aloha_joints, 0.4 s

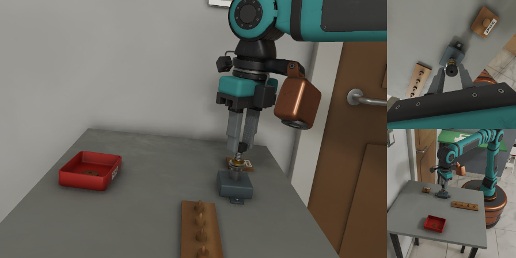R joints 48 17 79 0 84 -168, 572 -573 94, 0 0 -100, -87 -50 0, 33. Camera 825 17 293, -25 -93 -27, -97 23 11
[0.842, 0.292, 1.387, 0.001, 1.460, -2.931, 0.30]

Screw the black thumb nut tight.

[0.843, 0.294, 1.384, 0.001, 1.462, -2.932, 0.00]
